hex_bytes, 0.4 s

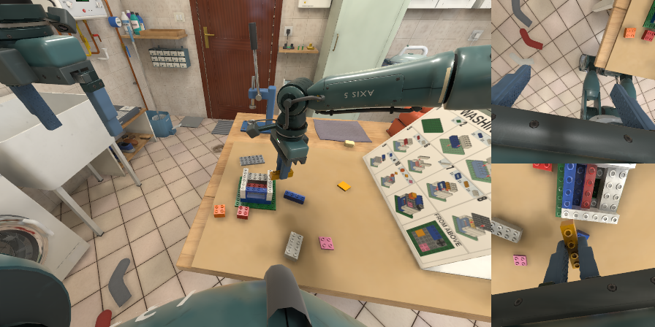R 100 345 356, 0 100 1, -24 -1 97, 14. L -275 151 269, 0 100 0, 99 0 -16, 110. Base. Camera 487, 0 66 75, 100 0 0

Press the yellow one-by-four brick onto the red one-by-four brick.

9FC9558CF8287FDABFFED8008008008008008000007FF804801
